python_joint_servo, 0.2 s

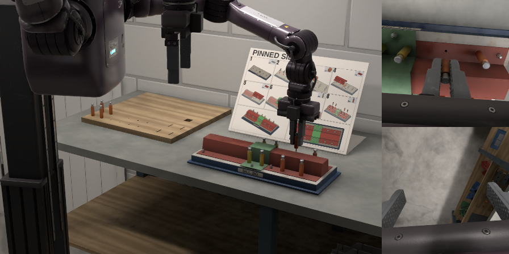R joints 2 137 27 126 -75 52 145, 350 -274 433, 0 0 -100, 0 100 0, 110. L joints 85 34 -106 63 -72 5 7, 583 269 93, 0 0 -100, 92 -40 0, 11. Torso joints 842. Base. Camera 593 -1474 746, -17 93 -33, 98 18 -1
right.servo_j([0.036, 2.386, 0.475, 2.206, -1.313, 0.909, 2.527])
right.gripper.move(0.110)
left.servo_j([1.488, 0.598, -1.842, 1.103, -1.255, 0.079, 0.118])
left.gripper.move(0.011)
torso.move(0.842)
base.move(0.000, 0.000, 0.000)

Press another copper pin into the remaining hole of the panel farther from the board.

right.servo_j([0.039, 2.389, 0.475, 2.203, -1.317, 0.915, 2.523])
left.servo_j([1.464, 0.582, -1.850, 1.075, -1.226, 0.078, 0.111])
left.gripper.move(0.000)
torso.move(0.840)
